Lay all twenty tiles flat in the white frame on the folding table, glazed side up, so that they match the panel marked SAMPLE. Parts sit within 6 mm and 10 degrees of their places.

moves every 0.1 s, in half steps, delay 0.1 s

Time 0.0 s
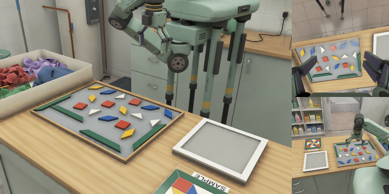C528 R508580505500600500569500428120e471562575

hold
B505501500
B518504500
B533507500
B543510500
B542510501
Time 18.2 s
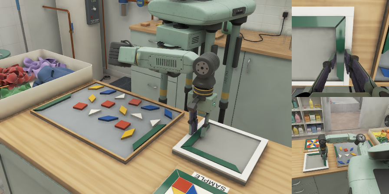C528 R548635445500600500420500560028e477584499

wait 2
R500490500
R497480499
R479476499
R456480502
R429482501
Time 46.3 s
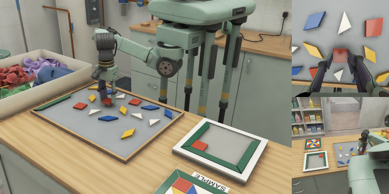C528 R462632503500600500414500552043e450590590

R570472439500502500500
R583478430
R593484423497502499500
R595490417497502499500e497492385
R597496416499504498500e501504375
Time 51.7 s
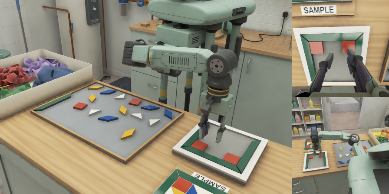C528 R551627433500600499422501562040e486580494

R413498599
R413500599504504500500
R413500599504504500500
R416500597503504501500
R417500599503504501500e431514603
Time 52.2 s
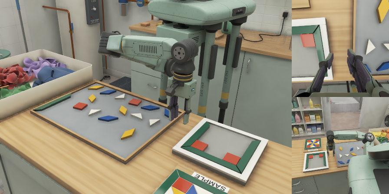C528 R530626456500600499424501565040e466579515

R416500597503504501500e437522607
R413500599504504500500e443526615
R415500598504504500500e454528619
R415500598502504499500e462534626
R416500597502504499500e475526635
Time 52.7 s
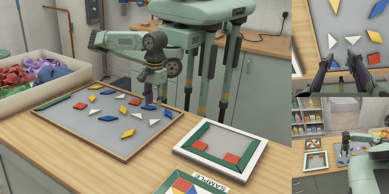C528 R505626485500600499427501568040e447586552

R416502600503504501500e495510648
R416504600503504501500e515498657
R418506596e528504651
R425510586503502501500e538500635
R436512574503502501500e538506608
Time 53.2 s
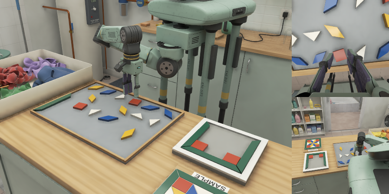C528 R485627508500600499429501570040e449588585

R451514555e535500581
R468514538e531492558
R480512523e521492534
R489508510500502500500
R495506503
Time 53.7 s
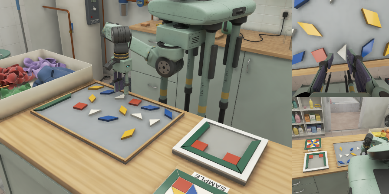C528 R475631520500600500429500571040e457589606

R498502501
hold
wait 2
R500512500
R500522500
R500526500
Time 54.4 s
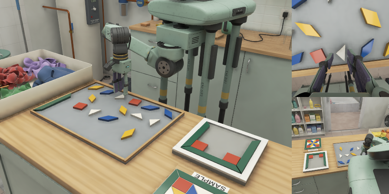C528 R475632520500600500430500571040e457589607

R500522500
R500514500
R500506500501498502486
hold
R500500500500500500500
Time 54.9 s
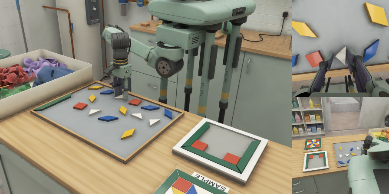C528 R475637520500600500429500571039e457591607

hold
hold
hold
R500498500
R500486500
R504474498
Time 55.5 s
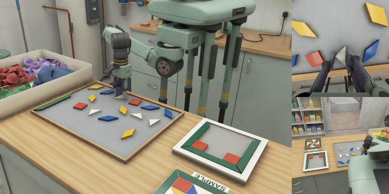C528 R475637520500600500429500571029e457591607

R515468486
R530468470500498500500
R549468449
R565472432500496500500
R575478422500496500500e472468385
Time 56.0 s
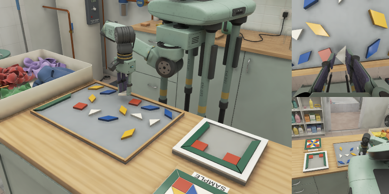C528 R481629513500600500429500570029e455583599

R584484414499496498500e468486364
R589492409499494498500e474498348
R589498409499494498500e485506344
R587500410497496499500e502504350
R588500412497496499500e517506353
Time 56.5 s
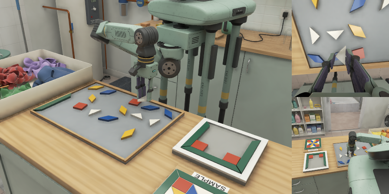C528 R506625488500600501425499566029e450578553

R590500411498494501500e529508356
R587502410e544498369
R585502411497496499500e551510374
R585502411497494499500e555520381
R589506409499494498500e568512388
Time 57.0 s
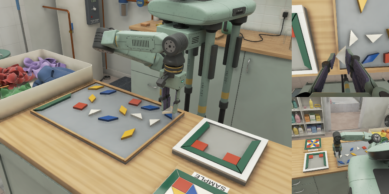C528 R527625467499600501423499564029e460579524

R584510414497496499500e575502407
R575512422497496499500
R561516434
R546518448497498499500
R531518464
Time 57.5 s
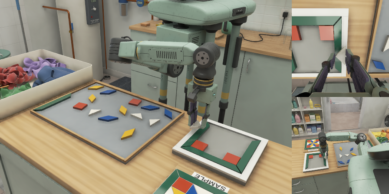C528 R549628446500600501420499560029e479581499

R516514479
R507512488
hold
hold
hold
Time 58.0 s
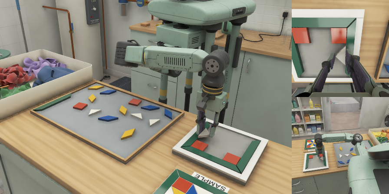C528 R554631440500600500420500560029e484582495

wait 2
R500502500
R500506500
R500508500
R500508500
R500506500
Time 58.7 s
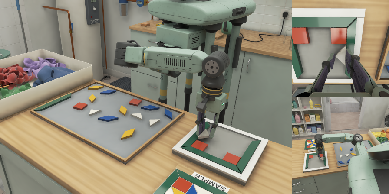C528 R554632440500600500420500560029e483583495

R500506500
R498506501
R496504502
R496502502
hold
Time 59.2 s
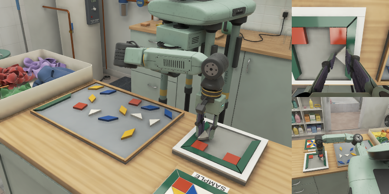C528 R554634440500600500420500560029e483583495

R498500501500500500510
R500500500500500500506
hold
hold
hold
hold
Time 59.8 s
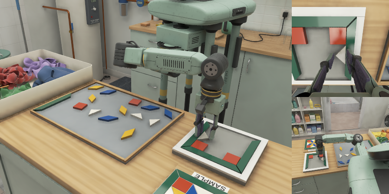C528 R554634440500600500420500560036e483583495

R500490500
R496480502
R485476514
R472480529501498502518
R457484548500494500500
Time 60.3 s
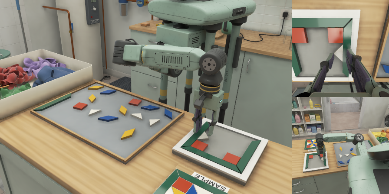C528 R551630442500600500420500560036e482582497

R442484562500494500500
R428486576500494500500e431504568
R424490585502492499500e427512578
R420496586503492501500e429516586
R422500586503492501500e435520590
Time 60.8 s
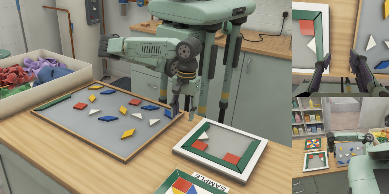C528 R534626461500600499416500554054e465582513

R420500586503492501500e438524595
R418500587503492501500e445528601
R416500588503492501500e452522615
R419502589503492501500e465508631
R420504586503492501500e480494644
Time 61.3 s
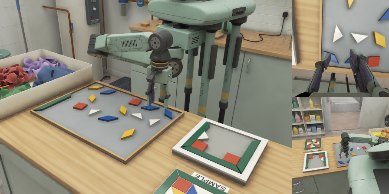C528 R512626485500600499412500548054e449588541

R422508586502492499500e490504643
R431510577502494499500e501502633
R442512564503494501500e509502609
R457514548e515496584
R469516533e516494564
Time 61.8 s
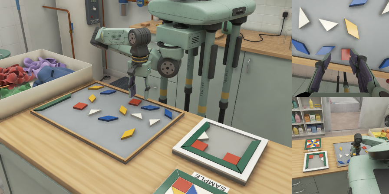C528 R494629505500600500409500542054e447589577

R480514519e511494539
R489510510e504500518
hold
hold
hold
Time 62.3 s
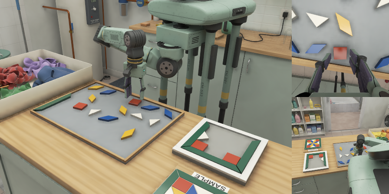C528 R490632508499600500409499542054e449588586

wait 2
R500512500
R501522502
R501524502
R501522502
R500514500
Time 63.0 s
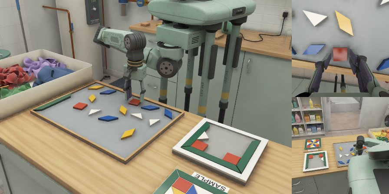C528 R490635509499600501409499542054e449590587

R500506500499498498486
hold
R500500500500500500500
hold
hold
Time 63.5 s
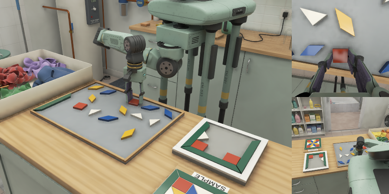C528 R490637508500600500409500542043e448591587

hold
R500498500
R500486500
R504474498
R516468488500502500500
R531468473
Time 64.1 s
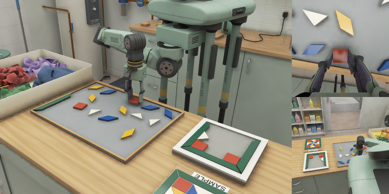C528 R491633508500600500409500542043e449588585

R552468456500504500500
R568470444500506500500e505450411
R580478436500508500500e500470384
R589484427497508499500e501490363
R591492426497508499500e510504354
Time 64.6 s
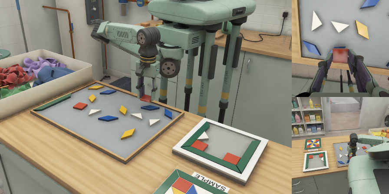C528 R506626496499600501411499546043e450578565

R592496425499508498500e521510353
R592500425499508498500e535506364
R592500425497508499500e546506372
R592500425497508499500e559498384
R593502423497508499500e565512383
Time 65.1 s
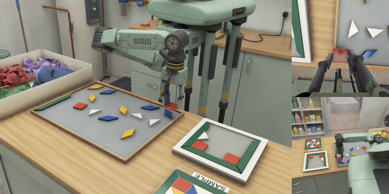C528 R530625476500600501415499553043e458579527

R593506423497508499500e571514391
R591512426499508498500e576506409
R581514433497506499500e571498431
R566516445497504499500
R547516459497504499500
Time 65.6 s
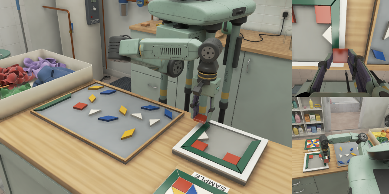C528 R555627457500600501419499558043e478580501

R534518470
R520516481
R509512491
hold
hold
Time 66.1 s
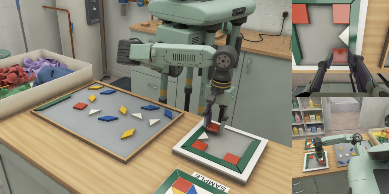C528 R564631450500600500420500560043e486581494

hold
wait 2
R500502500
R500506500
R500508500
R500506500
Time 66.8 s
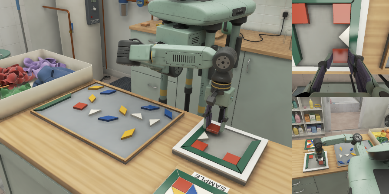C528 R564632450500600499420500560043e486581494

R500506500
R500506500
R498504501
R496504502
hold
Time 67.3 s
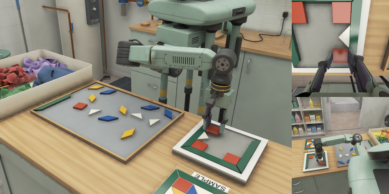C528 R564634450500600499420500560043e485582494

R498502501
R500500500500500500510
R500500500500500500506
hold
hold
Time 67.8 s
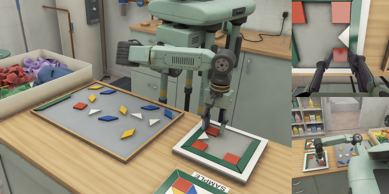C528 R563634450500600499420500560049e485582494

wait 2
R500490500
R496478502
R481476507
R460480513500502500487
R433484522502504499500
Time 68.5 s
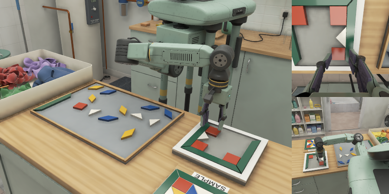C528 R561630451500600499420500560049e484580496

R412484530502506499500
R399488534500506500500e425510566
R389492537501506502500e425514575
R384498540503506501500e425520584
R384506540503506501500
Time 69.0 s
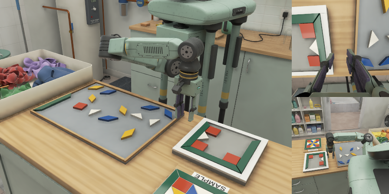C528 R534627460500600499423501564036e466581512

R399510534501506502500
R412514530
R436514523501502502500
R456514515502502499500
R475512508
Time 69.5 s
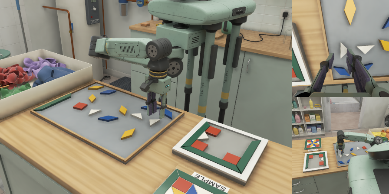C528 R511630468500600500426501567036e452587532

R487510504
R496506502501500502500
hold
hold
hold
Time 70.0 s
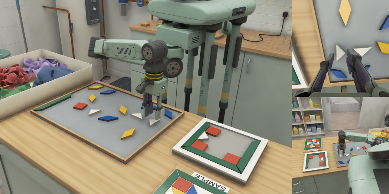C528 R509631468500600500426500567036e450589535

hold
R500512500
R500522500
R499526498
R500522500
R500514500
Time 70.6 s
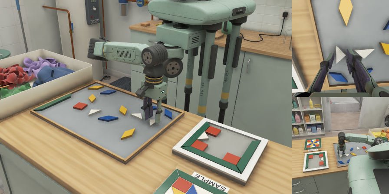C528 R509636468500600501426500567036e450591535

R500504500500500500486
hold
R500500500
hold
hold
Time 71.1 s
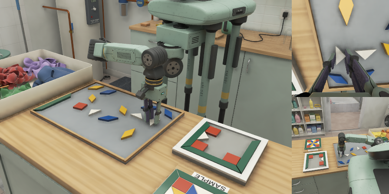C528 R509637468500600501426500567026e450591535

hold
R500498500
R500488500e499504498
R502476499e503496496
R517468489
R537466475500498500500
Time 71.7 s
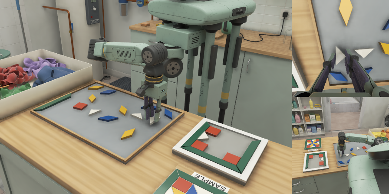C528 R509634468500600500426500567026e450591534

R558468460
R574472450500498500500
R589478440500496500500
R599484433498496501500e570482407
R602490432497496499500
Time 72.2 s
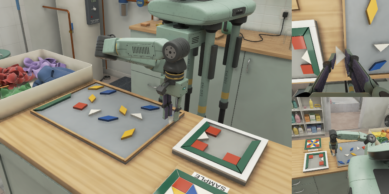C528 R528626455500600501424499565026e461583517

R602496432497496499500
R604500431497494499500
R600504432
R601506430497496499500
R598510432497496499500
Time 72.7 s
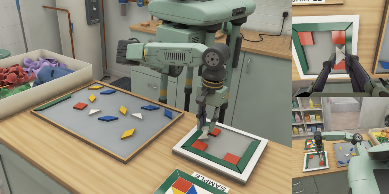C528 R556625437500600501422499562026e485581495

R587514441497496499500
R577516448
R557518461497498499500
R536518473
R519516484
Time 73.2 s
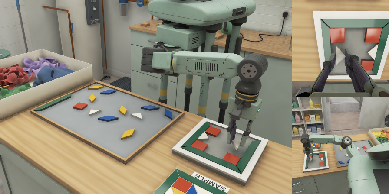C528 R576629424500600501420500560026e509584483

R510512493
R504506496500500500500
hold
R500500500
hold
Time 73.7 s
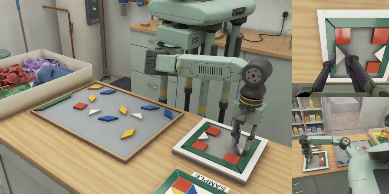C528 R579631422500600500420500560025e512585481

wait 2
R500502500
R500506500
R500508500
R500506500
R501506502
